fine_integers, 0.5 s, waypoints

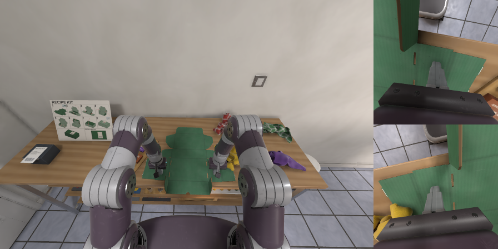R 425 -169 865, 0 3 -100, 2 100 3, 0. L 425 160 865, 0 -4 -100, 3 100 -4, 0. Base. Camera 25 -1 1648, 72 0 -69, 0 -100 0
42516,-16902,86525,300,31373,402,0,42490,16029,86529,485,31393,-588,0,0,0,0

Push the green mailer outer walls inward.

42378,-16125,88488,394,31445,540,8,46360,15992,89964,506,31430,-789,1500,-5,-2,4
